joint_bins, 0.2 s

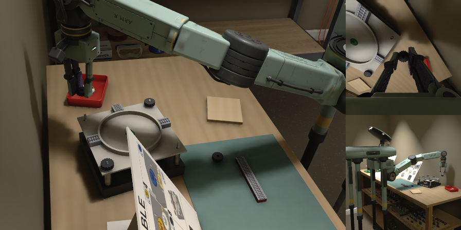R joints -15 113 95 52 69 100 -86, 857 -133 144, 0 0 -100, 76 -65 0, 24. Torso joints 578. Base. Camera 880 662 703, -24 -74 -63, -96 25 7

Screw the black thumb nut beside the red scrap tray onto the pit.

126 133 131 125 123 130 77 0 128 128 128 128
